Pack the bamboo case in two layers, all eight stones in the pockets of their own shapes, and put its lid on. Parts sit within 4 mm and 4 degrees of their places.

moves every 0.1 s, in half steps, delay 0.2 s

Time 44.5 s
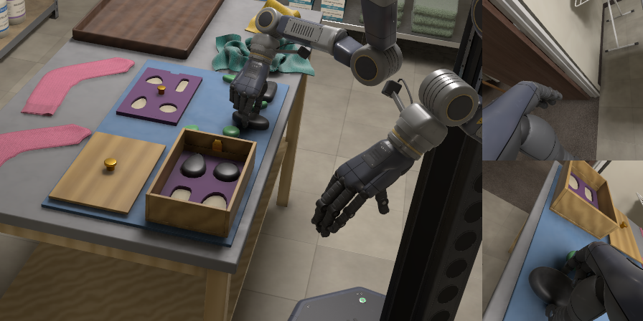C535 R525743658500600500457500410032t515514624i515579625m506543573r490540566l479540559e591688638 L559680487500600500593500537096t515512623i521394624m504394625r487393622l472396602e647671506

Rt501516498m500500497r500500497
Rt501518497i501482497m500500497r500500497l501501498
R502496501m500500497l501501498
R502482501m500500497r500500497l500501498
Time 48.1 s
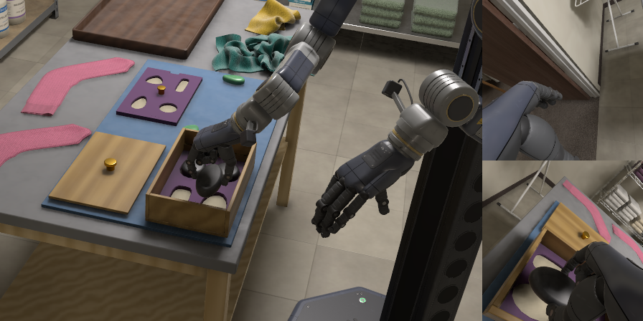C535 R502728568500600500403500523030t515516624i514577625m506545562r490542556l478542551e553682637 L559680487500600500593500537096t515512623i521394624m504394625r487393622l472396602e647672506

R503544503
R503532503
R502522501t500513498i502487498r500501500
R502510501t500504500i501496500
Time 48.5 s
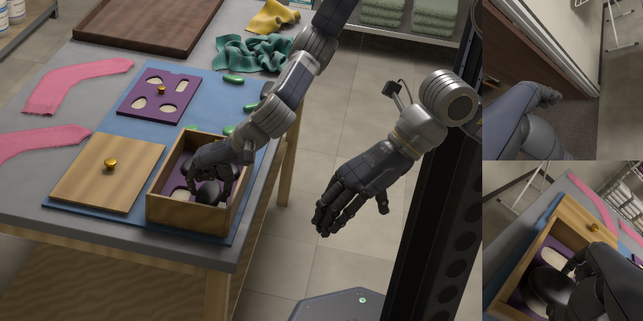C535 R502738568500600500403500523030t515516624i514577625m506545562r490542556l478542551e555683637 L559680487500600500593500537096t515512623i521394624m504394625r487393622l472396602e647672506

Rt500499500i500501500r500499500
Rt500498500i499502500r500499500
Rt500497500i499503500
Ri500503500
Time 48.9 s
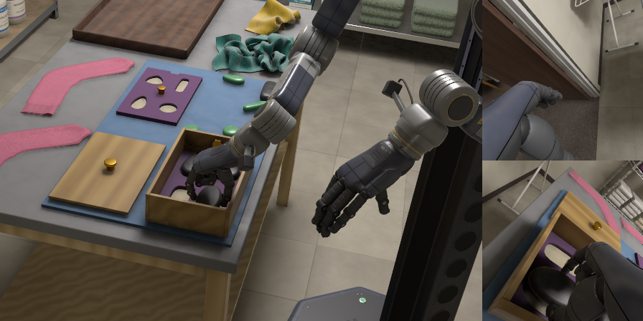C535 R502739568500600500403500523033t515513624i514579625m506545562r490542556l478542551e555683636 L559680487500600500593500537096t515512623i521394624m504394625r487393622l472396602e647672506

hold
Rm500499502r500500501l500499501
Rt501500500
hold
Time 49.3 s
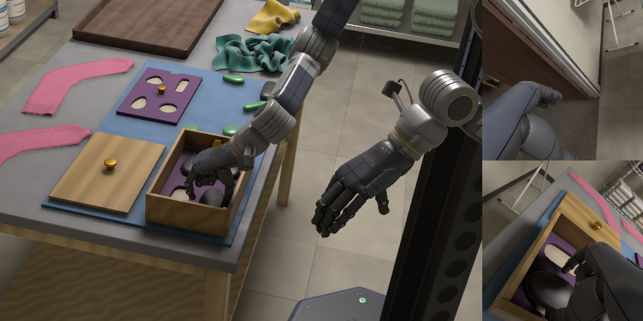C535 R502739568500600500403500523037t514511624i514582625m506545563r490541557l478541551e555683636 L559680487500600500593500537096t515512623i521394624m504394625r487393622l472396602e647672506

R501498503499500497500
R501496503497500488500t500501500
R501494503495500478500
R501492503492500470500m500500504r500500502l501499503
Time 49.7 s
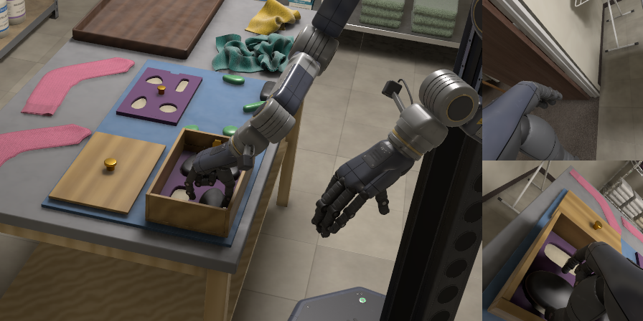C535 R502739568504600499403504523037t515511624i514582625m506544564r490541557l478541552e554683636 L559680487500600500593500537096t515512623i521394624m504394625r487393622l472396602e647672506

R502492501492500465500m500500506l501499504
R502494501493500468500i501500500m500500506r500499506l501499503
R504494502494500475500m500500506r500500504
R503496503496500485500r500500504l500500502
